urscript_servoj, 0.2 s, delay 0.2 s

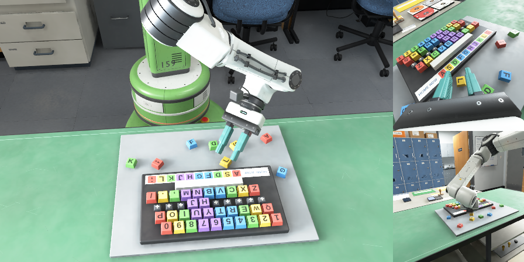R joints 22 93 -128 114 -133 101 151, 757 -2 54, 53 -60 -60, -75 -66 0, 33. Torso joints 376. Base. Camera 1290 -223 722, -67 18 -72, 26 97 0
servoj([0.3821, 1.6160, -2.2291, 1.9946, -2.3222, 1.7598, 2.6401])
rq_move(167)
set_torso([0.376])
set_base([0.000, 0.000, 0.0000])

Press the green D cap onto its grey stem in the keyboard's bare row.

servoj([0.4708, 1.6935, -2.3044, 2.2265, -2.5067, 1.6063, 2.5531])
set_torso([0.378])
